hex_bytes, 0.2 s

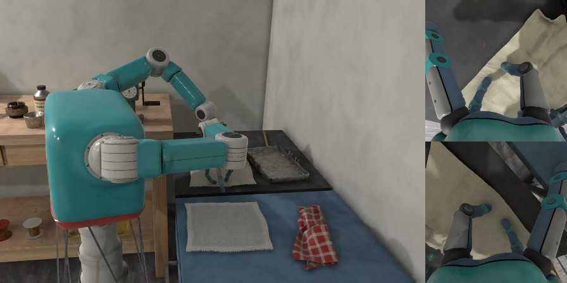R 49 681 1239, 21 98 2, -97 21 -8, 29, tips 0 -20 123, 96 0 108, 0 22 123, -96 0 108. L 33 681 1448, 22 97 2, 97 -22 8, 28, tips 0 20 123, 96 0 109, 0 -22 123, -93 0 111. Base. Camera 698, 1 39 92, 100 -3 0

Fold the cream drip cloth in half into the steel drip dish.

7F77A2809800800800C5E8008008008008008008008078148008008007FD85B7FA800800800C73800800800800800800800800800800800800800800800
